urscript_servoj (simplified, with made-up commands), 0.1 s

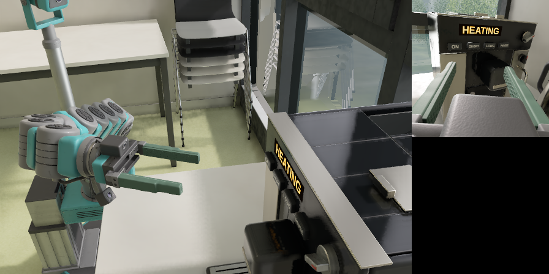R joints 28 12 31 -1 33 27 -65, 323 -691 1024, 90 -44 0, -44 -90 0, 70. Torso joints 210. Camera 303 -1155 1374, 10 84 -53, 99 -14 -4
servoj([0.4903, 0.2069, 0.5422, -0.0179, 0.5739, 0.4629, -1.1327])
rq_move(30)
set_torso([0.210])

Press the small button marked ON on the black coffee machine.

servoj([0.5201, 0.2097, 0.5331, -0.0117, 0.5958, 0.4631, -1.1311])
rq_move(0)
